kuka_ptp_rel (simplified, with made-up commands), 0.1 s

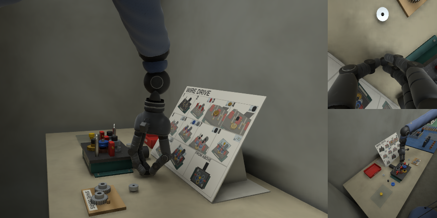R joints 115 49 -125 117 -68 11 22, 655 -299 29, -6 5 -100, -68 73 8, 5, tips 0 -15 175, 15 13 178, -15 11 177. Torso joints 604. Camera 341 -1029 323, 44 89 -14, 90 -44 3

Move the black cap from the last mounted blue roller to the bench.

PTP_REL {A1 -0.14, A2 -0.06, A3 0.02, A4 0.02, A5 0.08, A6 -0.11, A7 0.08}
GRIP(0.0)
